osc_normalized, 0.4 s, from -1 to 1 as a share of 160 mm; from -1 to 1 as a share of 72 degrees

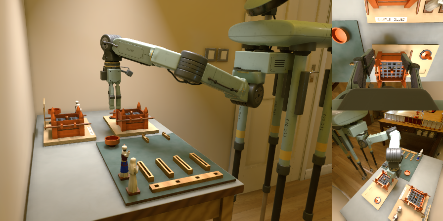R 749 -221 133, 0 0 -100, -3 -100 0, 70. Base. Camera 1008 834 383, -42 -87 -25, -90 43 3

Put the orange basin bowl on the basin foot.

[0.185, 0.653, -0.178, -0.003, -0.003, 0.007, -0.17, 0.000, 0.000, 0.000]
